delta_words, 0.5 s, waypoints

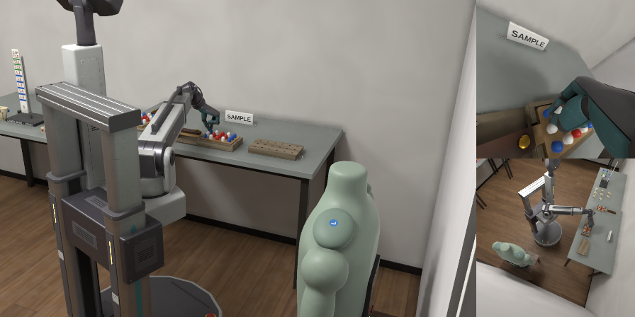R -117 824 2262, 1 100 1, 93 -1 38, 0, tips 15 40 122, 20 51 120, 6 37 87, -9 31 79, -18 32 70. Base. Camera 1673, 1 40 92, 100 -2 0

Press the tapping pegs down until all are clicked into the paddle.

R left 1 up 21 near 2 ccw 2t501504498i501502501m500500500r500500499l500500501 B500500500
